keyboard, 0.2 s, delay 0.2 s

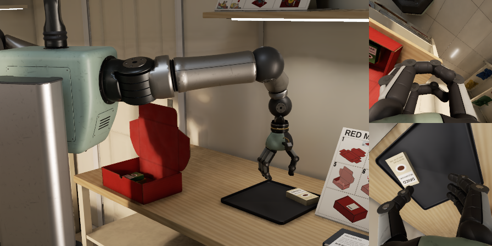R 305 579 1612, 0 100 -1, -97 -1 -25, 72, tips 0 -46 145, 23 44 146, 0 44 146, -23 43 146. L -442 533 1852, -1 100 0, -94 -1 35, 27, tips 0 -1 135, 23 20 91, 0 -46 146, -23 24 93. Base. Camera 685, -1 24 97, 100 3 0

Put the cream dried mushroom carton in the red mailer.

R> d30 f2 w2 q5 L> x1
